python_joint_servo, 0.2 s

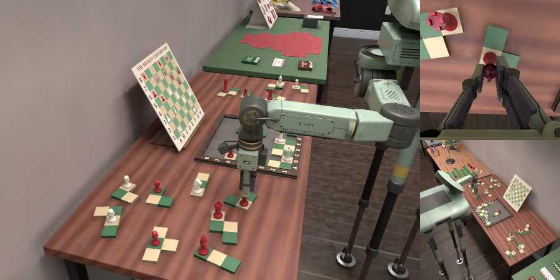R joints -95 94 86 89 86 94 6, 586 427 68, 0 0 -100, -2 -100 0, 17. Torso joints 618. Base. Camera 512 1240 731, 19 -83 -53, -97 -22 1
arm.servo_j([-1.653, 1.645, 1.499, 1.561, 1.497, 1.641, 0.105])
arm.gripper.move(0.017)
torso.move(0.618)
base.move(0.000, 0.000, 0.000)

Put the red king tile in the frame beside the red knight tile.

arm.servo_j([-1.653, 1.658, 1.488, 1.557, 1.485, 1.653, 0.106])
arm.gripper.move(0.000)
